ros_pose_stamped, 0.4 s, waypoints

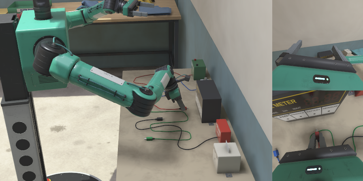R 672 -83 49, 43 -6 -90, -15 -99 0, 13. L 563 194 480, 88 -46 -7, -47 -87 -12, 110. Camera 198 -1704 993, 13 88 -45, 99 -17 -4
right_pose: {position: {x: 0.6717, y: -0.0834, z: 0.0494}, orientation: {x: 0.972, y: -0.073, z: 0.224, w: 0.016}}
right_gripper: {position: 0.0127}
left_pose: {position: {x: 0.5630, y: 0.1941, z: 0.4796}, orientation: {x: 0.699, y: -0.217, z: 0.670, w: 0.125}}
left_gripper: {position: 0.1100}

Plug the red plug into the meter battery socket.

right_pose: {position: {x: 0.6792, y: -0.0858, z: 0.0485}, orientation: {x: 0.972, y: -0.074, z: 0.223, w: 0.017}}
right_gripper: {position: 0.0000}
left_pose: {position: {x: 0.5627, y: 0.1943, z: 0.4797}, orientation: {x: 0.699, y: -0.217, z: 0.670, w: 0.125}}
